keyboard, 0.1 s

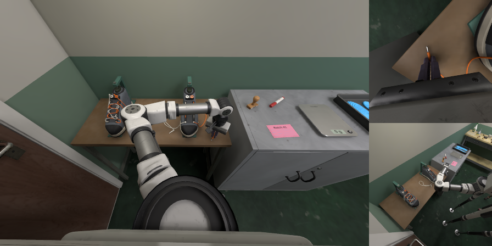R 169 589 393, 0 100 1, -86 0 51, 5. Base. Camera 601, 0 77 63, 100 0 0

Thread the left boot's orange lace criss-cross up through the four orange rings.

> r6 i1 q4 x5
